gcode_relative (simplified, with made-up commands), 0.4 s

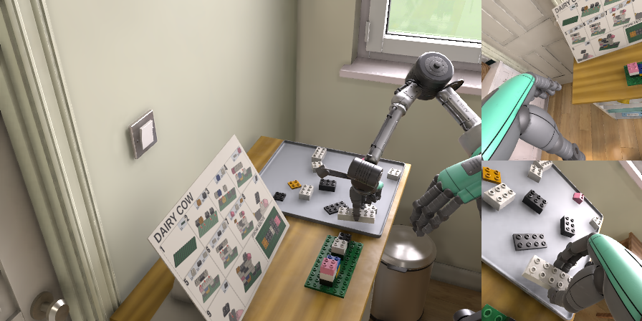R 397 -304 51, 0 0 -100, -33 -94 0, 29, tips 15 22 124, 24 66 126, 6 67 125, -10 40 66, -21 39 60. L 349 95 346, 0 0 -100, -100 0 0, 96, tips 15 12 123, 21 -106 124, 4 -106 125, -13 -107 122, -28 -104 102. Base. Camera 691 751 909, 1 -84 -54, -100 2 -5

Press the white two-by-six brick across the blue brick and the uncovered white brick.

T1 G91 G1 X13.3 Y23.2 Z21.5 A0.1 B0.0 C15.3 S12.1
T1 M100 (thumb) 1.0 10.2 -2.5
T1 M100 (index) -0.6 -6.2 -1.6
T1 M100 (middle) 0.2 -5.8 -2.3
T1 M100 (ring) 0.1 0.1 -4.2
T1 M100 (little) 0.5 0.0 -4.5
